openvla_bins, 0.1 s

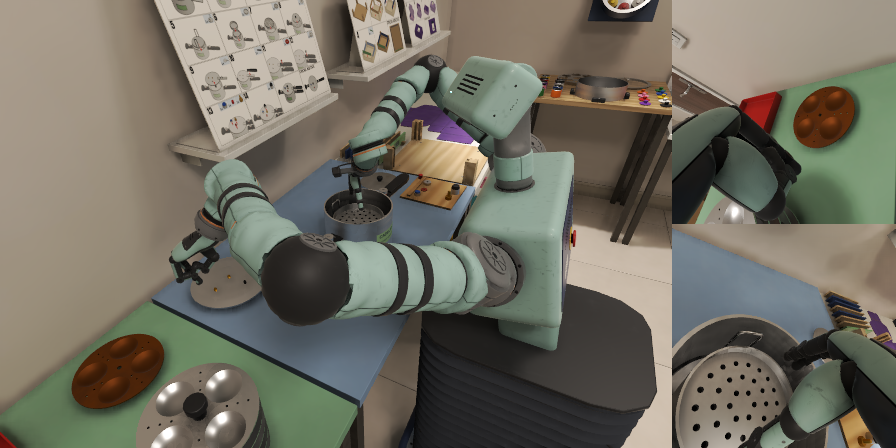R 56 -69 1043, 7 86 50, -16 -49 86, 81, tips 13 -11 103, 18 89 104, 3 89 105. L -251 103 708, 5 83 56, 94 -23 25, 0, tips 18 -37 68, 15 -40 104, 5 -37 63. Base. Camera 685, -5 -83 -56

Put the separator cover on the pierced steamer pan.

129 135 136 134 132 131 255 128 128 128 128 128 128 128 128 128 128 128 128 128 128 128 0 128 128 128 128 128 128 128 128 128 128 128 128
